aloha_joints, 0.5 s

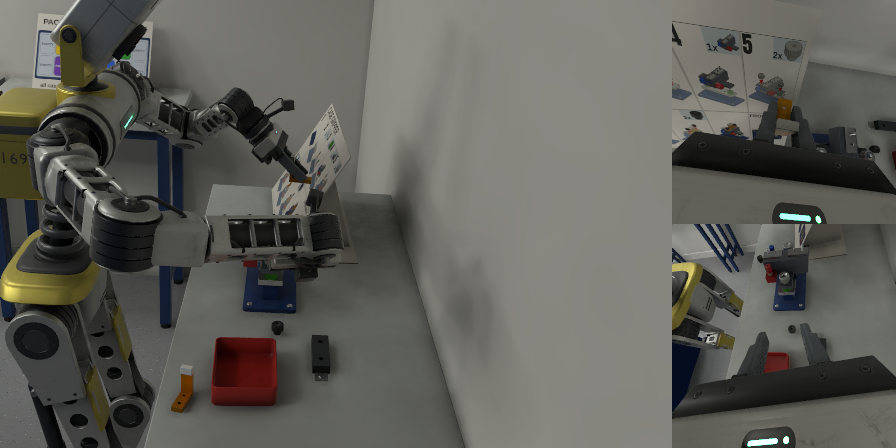R joints 93 63 -101 91 142 -73 93, 427 -206 199, -18 74 -64, 97 23 0, 45. L joints 31 51 -29 138 -145 90 47, 448 213 208, 72 -8 -69, -11 -99 0, 19. Torso joints 470. Base. Camera 391 -1369 821, 8 90 -42, 100 -5 8
[0.549, 0.889, -0.508, 2.402, -2.534, 1.565, 0.820, 0.18, 1.617, 1.097, -1.764, 1.594, 2.471, -1.275, 1.623, 0.41, 0.470, 0.000, 0.000, 0.000]

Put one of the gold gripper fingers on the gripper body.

[0.867, 0.584, -1.028, 2.422, -2.766, 1.877, 1.195, 0.00, 1.617, 1.098, -1.763, 1.594, 2.473, -1.276, 1.622, 0.41, 0.470, 0.000, 0.000, 0.000]
